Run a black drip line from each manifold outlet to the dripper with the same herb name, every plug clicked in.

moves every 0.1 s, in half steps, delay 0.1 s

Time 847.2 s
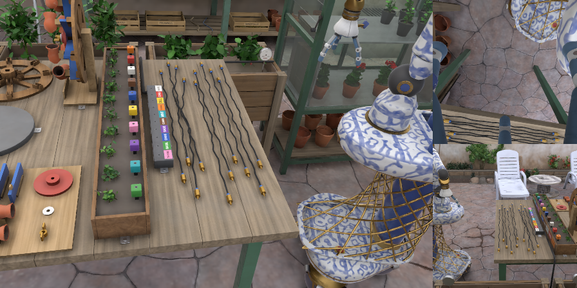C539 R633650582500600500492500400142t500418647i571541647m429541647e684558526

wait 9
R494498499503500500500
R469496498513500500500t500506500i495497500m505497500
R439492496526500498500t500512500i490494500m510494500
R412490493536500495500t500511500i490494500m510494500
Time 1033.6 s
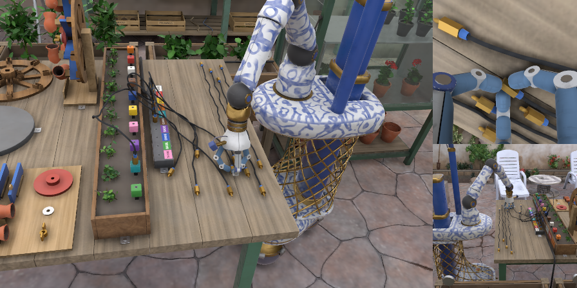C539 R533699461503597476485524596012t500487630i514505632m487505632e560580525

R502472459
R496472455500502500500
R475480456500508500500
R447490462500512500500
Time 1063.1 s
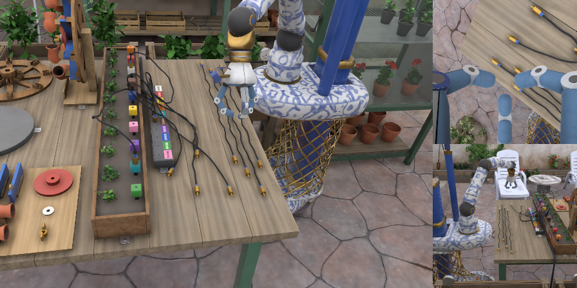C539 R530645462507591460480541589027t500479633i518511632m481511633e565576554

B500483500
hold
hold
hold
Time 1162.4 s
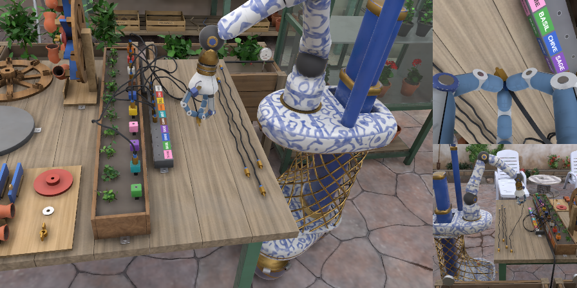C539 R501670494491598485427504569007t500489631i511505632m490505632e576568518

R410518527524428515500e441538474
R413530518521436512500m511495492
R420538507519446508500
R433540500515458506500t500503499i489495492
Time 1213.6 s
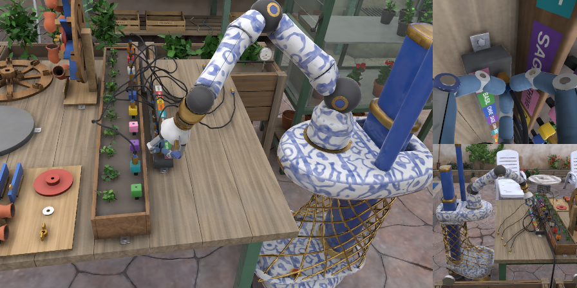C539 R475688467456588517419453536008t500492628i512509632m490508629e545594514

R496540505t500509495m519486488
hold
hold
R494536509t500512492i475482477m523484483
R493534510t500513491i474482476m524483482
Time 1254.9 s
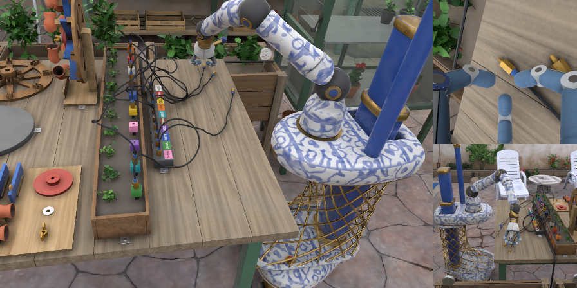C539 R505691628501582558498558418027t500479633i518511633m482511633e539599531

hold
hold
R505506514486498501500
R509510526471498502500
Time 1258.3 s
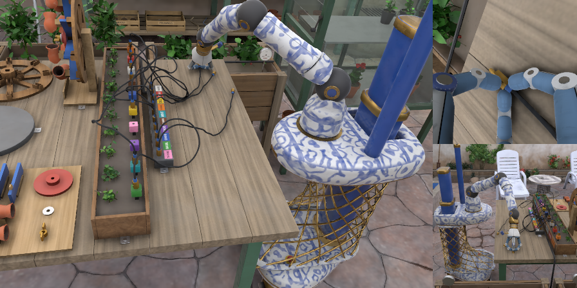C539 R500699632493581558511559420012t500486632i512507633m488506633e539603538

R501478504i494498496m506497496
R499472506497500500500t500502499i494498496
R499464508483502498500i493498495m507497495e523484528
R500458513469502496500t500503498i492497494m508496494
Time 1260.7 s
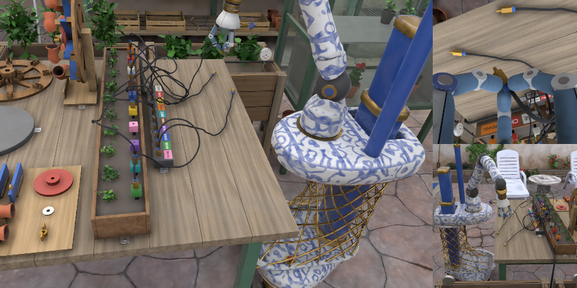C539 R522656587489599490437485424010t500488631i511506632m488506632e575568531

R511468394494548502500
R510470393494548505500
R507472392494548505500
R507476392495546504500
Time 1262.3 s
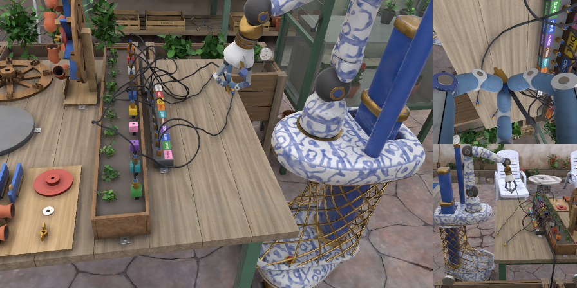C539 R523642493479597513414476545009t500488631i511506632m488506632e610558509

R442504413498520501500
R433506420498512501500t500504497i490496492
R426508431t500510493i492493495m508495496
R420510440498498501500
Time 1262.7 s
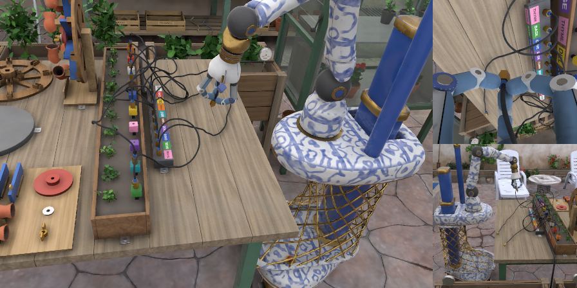C539 R511642473481597515422476558006t500485634i507506630m493505629e590561505

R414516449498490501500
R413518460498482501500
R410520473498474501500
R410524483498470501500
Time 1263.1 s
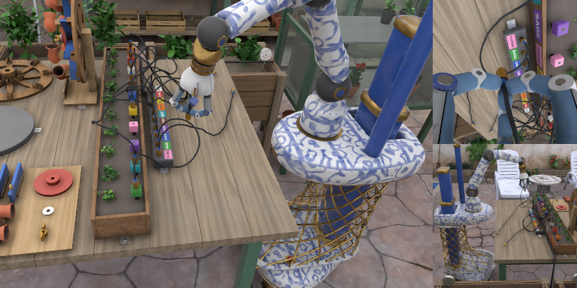C539 R493645461481597514418477553005t500487633i507506631m493505631e570568498

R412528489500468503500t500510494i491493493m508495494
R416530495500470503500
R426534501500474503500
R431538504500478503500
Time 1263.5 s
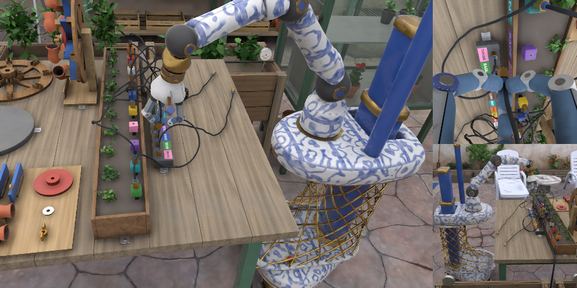C539 R475651457479597509409477534004t500489633i507506632m493505631e555579495

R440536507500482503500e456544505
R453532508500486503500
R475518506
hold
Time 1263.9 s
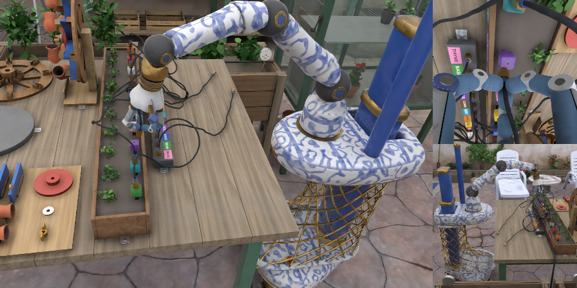C539 R462659457477597505405477521004t500489633i507506632m493505632e545589495

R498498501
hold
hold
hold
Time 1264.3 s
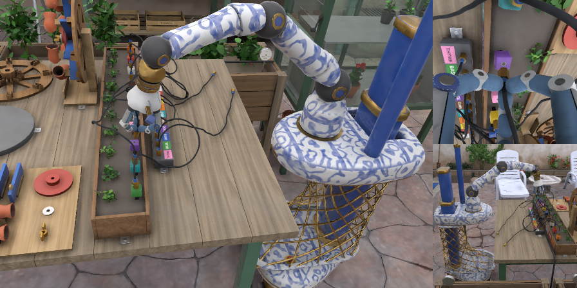C539 R460660458477597505405476521004t500489633i507506632m493505632e545590495

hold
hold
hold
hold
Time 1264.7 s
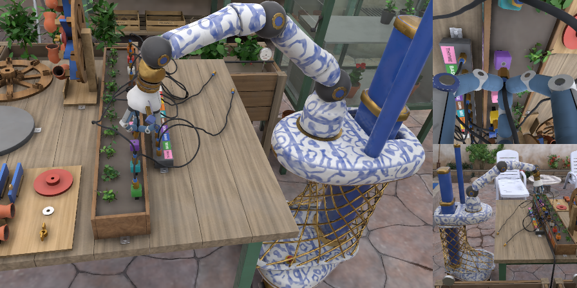C539 R460660458476597505405476521004t500489633i507506632m493505632e545589495

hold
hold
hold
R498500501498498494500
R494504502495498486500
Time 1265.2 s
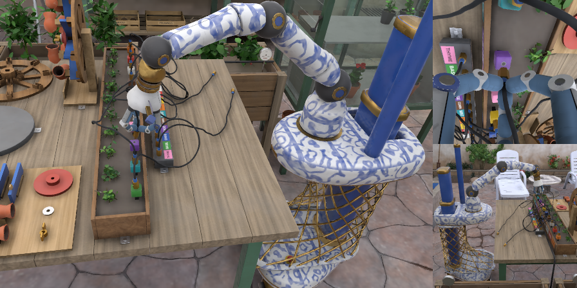C539 R461660458476597505405476521004t500489633i507506632m493505632e545589495

R490506503492500483500
R490506503494500485500
R494506502494500489500
R496508501497500492500
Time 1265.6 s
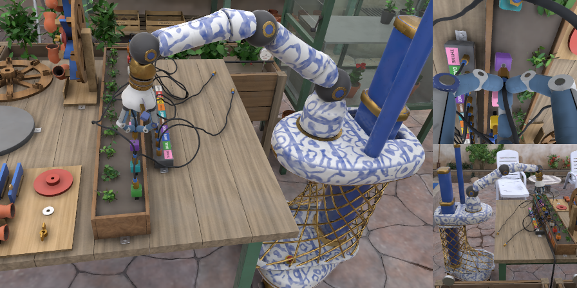C539 R459661458487599501403487521004t500489633i507506632m493505632e539597495

R498506501
R500506500499500498500
R500504500
R500504500
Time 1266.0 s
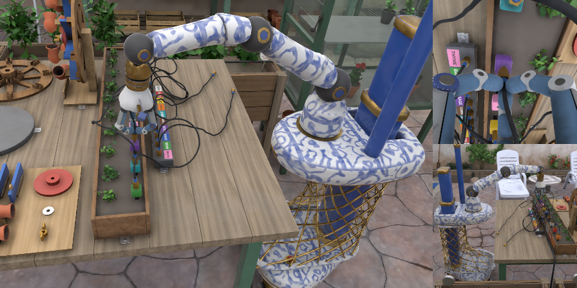C539 R459663458491600499403491521004t500489633i507506632m493505632e537600495

R500506500
R500506500t500509494i490493492m509494493
R500506500
R500500500
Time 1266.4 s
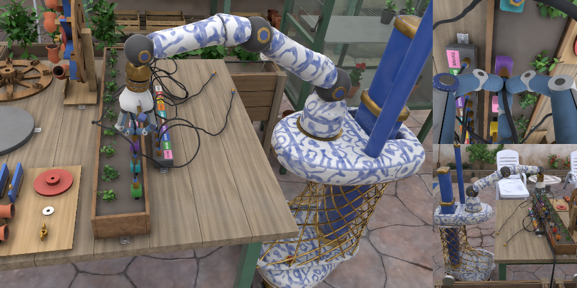C539 R459663458491600499403491521004t500489633i507506632m492505632e537600495

hold
hold
hold
hold
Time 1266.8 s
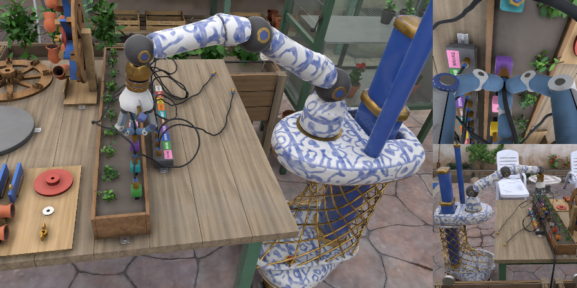C539 R459663458491600499403491521004t500489633i507506632m492505632e537600495

hold
R500508500t500511492i487491489m513492490
R500514500t500518485i479486478m521487479
R498520501t500524478i473483467m527484468
R498526501i473483466m527484467
R498530501i472482466
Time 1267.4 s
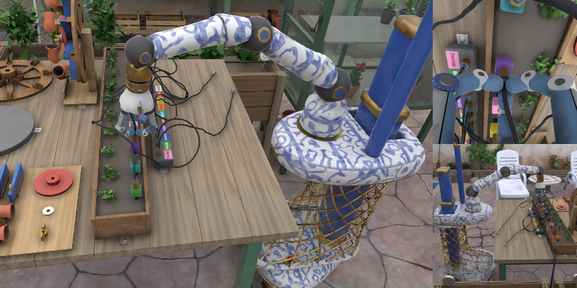C539 R459664458490600498403491521004t500489632i507506632m492505631e537600495

R498536501
R498542501i472482467m527483468
R496546501
R496546501
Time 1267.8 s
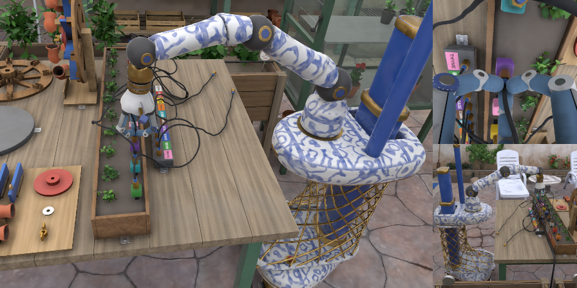C539 R459665458489599498403490521004t500489632i508506631m492506631e537599495

R496546501
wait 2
R494544502
hold
R492546503
R492550503
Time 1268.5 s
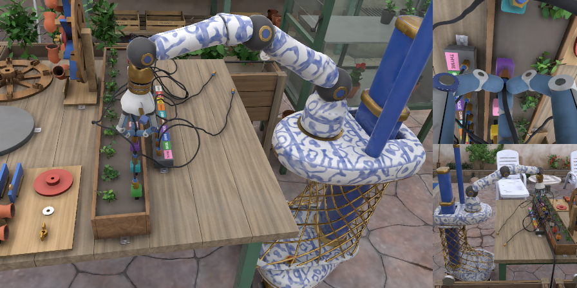C539 R459665458489599498403490521005t500489632i508506631m492506630e537600495

hold
hold
R488550504
R484550505
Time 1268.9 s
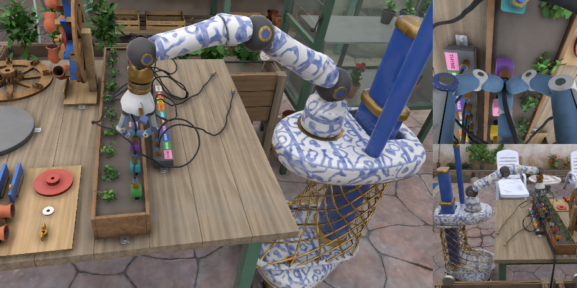C539 R459665458489599498403490521005t500489631i508506631m492505630e537600495

R488546497
R497540492
R502540493t500523482m527483469
R509538498
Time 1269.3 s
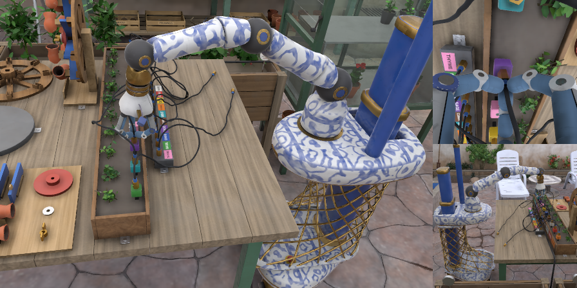C539 R458667458490599498403490521005t500490630i509507632m492506630e536602495

R508538507
R504536512
R497536512t500520485i471479465
R490536510
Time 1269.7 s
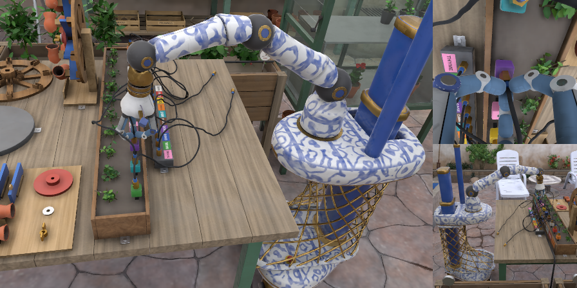C539 R459667458489599498403490521005t500492628i509509633m491507631e538599496

R494536505
R496536501
R498536501
hold
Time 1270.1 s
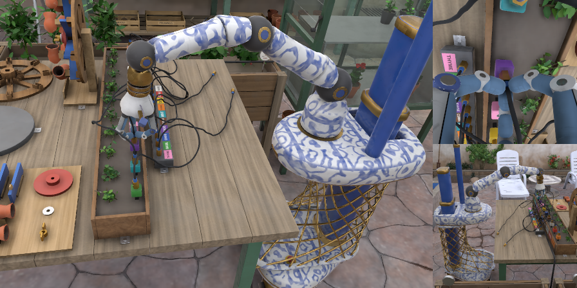C539 R459667458489599498403490521005t500492629i509509633m491506631e537600495

hold
R497518502i471480465
R498502501t500513491i477484476m522486478
R498496501t500499499i494493492m505496493
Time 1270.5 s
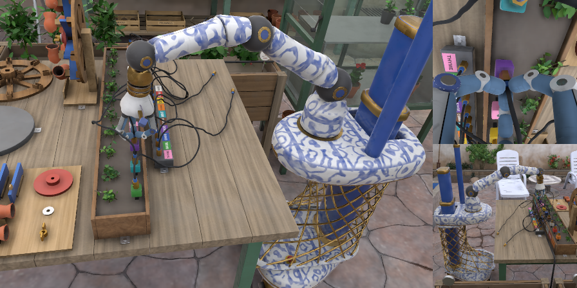C539 R459667458490599498403490521005t500492629i509508633m491506632e537600495

R501492502t500489503i507502499m492504500
R506486501t500487503i510504500m490506501
R512482499i511505501m488508503
R519482496t500496501i506502501m491506502
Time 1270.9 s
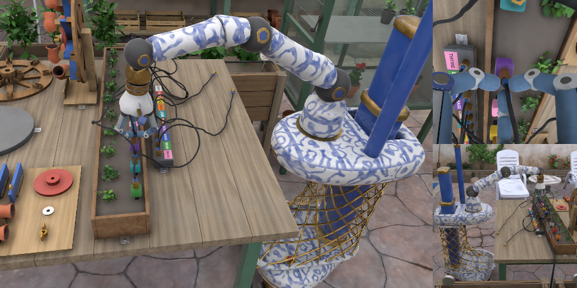C539 R459665458491600499403491521017t500482632i513508632m487507631e537600495

R525478494i501500500m494504501
R532464493t500501500
R541456492i499500500
R553452490m501500500
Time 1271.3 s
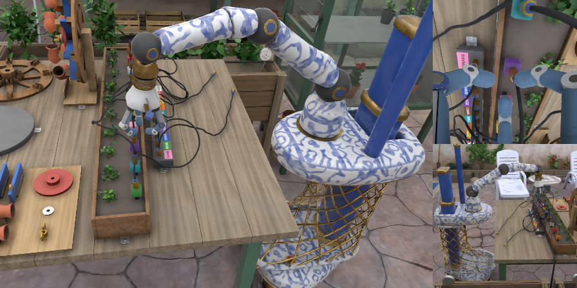C539 R464660457491600499403491521030t500478633i519510632m478513633e542593496

R567450492502496499500m503498499
R586452505506486498500m504497499
R603456520512474496500e574432529
R611460532515466494500
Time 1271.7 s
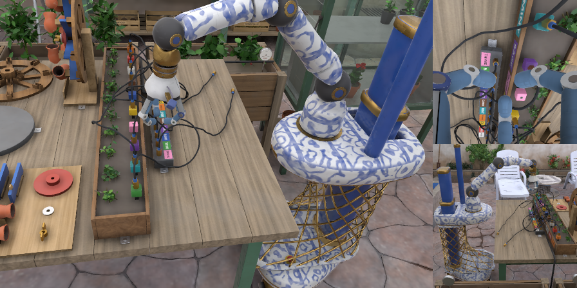C539 R479649456490600500402490516028t500479633i518511633m480512633e554580499

R614468539517464492500
R608474554520460493500
R596482575520456490500
R572494596519456488500
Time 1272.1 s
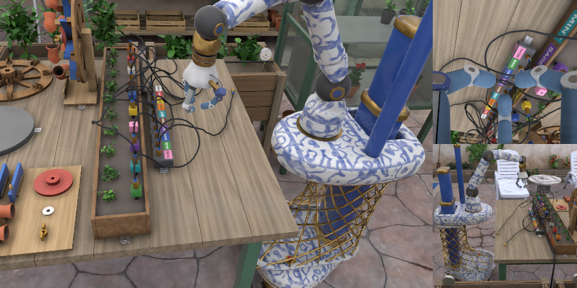C539 R503642466491599510401493488026t500479633i518511632m482510632e574566505

R548506611518458487500
R530512620519460486500
R519516626519462486500
R515520626518462487500
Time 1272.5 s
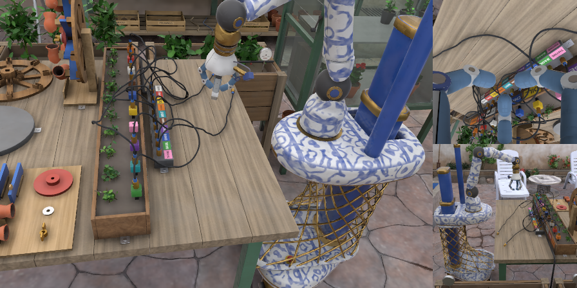C539 R515642490494597521410504457026t500479633i518511632m482510632e590561509

R515520626518462487500
R515518626519462488500
R516520625519462488500
R520528623519462486500
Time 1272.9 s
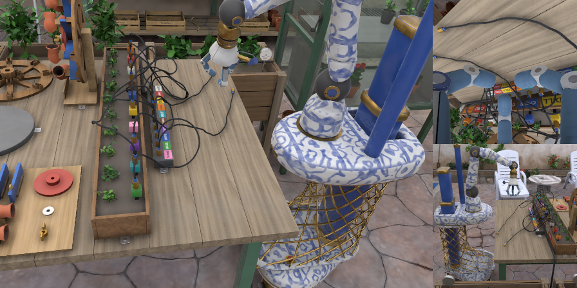C539 R518647517495595532426518435026t500479633i518511632m482510632e596559510

R520536620518462484500
R525548614518462484500
R533560608517464482500
R539572598517464480500
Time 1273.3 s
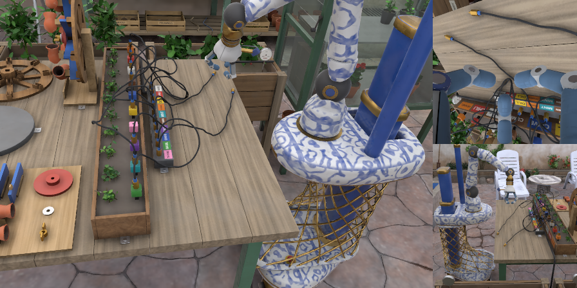C539 R522655543495590542450534420026t500479633i518511632m482510632e597559512

R540580590517464480500
R540584587517466480500
R541584584517466480500
R534586575516468481500e441522552
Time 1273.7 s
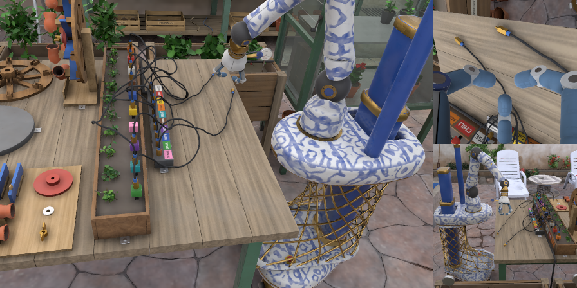C539 R531671564496585552478550416026t500479633i518511632m482510632e590561518

R527584560512474483500
R516576541510480487500
R505562524508486491500
R500536510504492495500
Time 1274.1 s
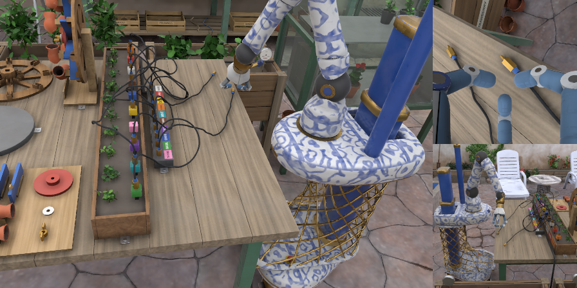C539 R536689578495581559501559419026t500479633i518511632m482510632e576567529

hold
hold
hold
hold
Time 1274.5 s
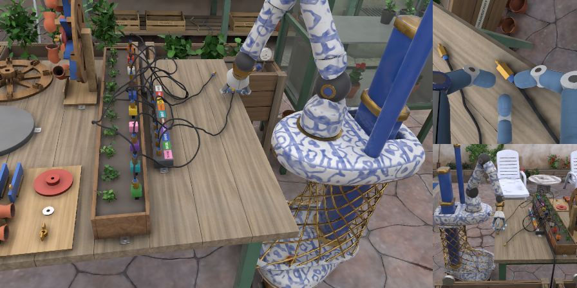C539 R536693579495580560506560420026t500479633i518511632m482510632e572569531

hold
R502502516484508499500
R500504527469514498500
R496510528470512500500
R490516520478506501500
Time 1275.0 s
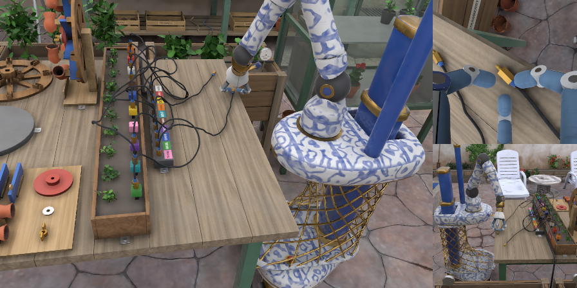C539 R537694582499586551502551414026t500479633i518511632m482510632e574569534

R477512510487494500500
R464504502496484501500
R456500498498480501500
R455500496500478500500
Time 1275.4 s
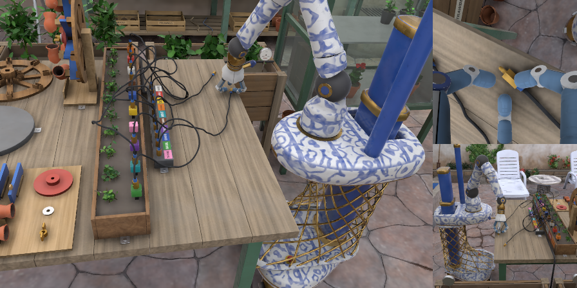C539 R532696584498591541504541409026t500479633i518511632m482510632e574571539

R454500499500478500500
R460500497503480500500
R483498490514488502500
R504494482525496506500
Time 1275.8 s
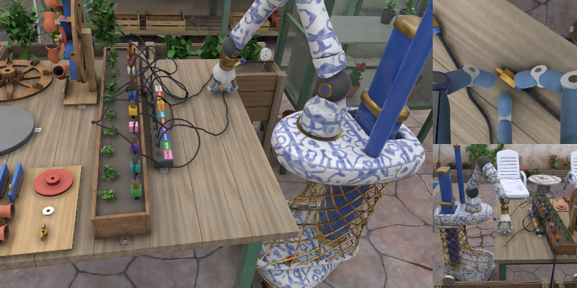C539 R522697583492591540519541411026t500479633i518511632m482510632e571573541

R512492479528500507500
R511492484524500505500
R506496491512500503500
hold
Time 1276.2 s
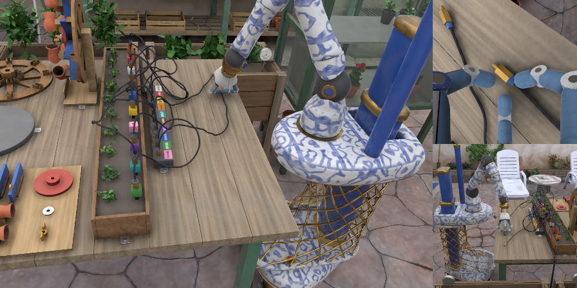C539 R523695580487582556519557420026t500479633i518511632m482510632e567572531

hold
R498506511502498499500
R496514518
R496518515e490512520
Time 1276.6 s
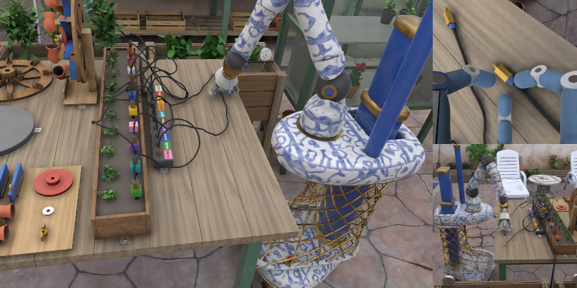C539 R523695581486581558519559422026t500479633i518511632m482510632e567572531

R499516508
R501510504500498500500
hold
hold
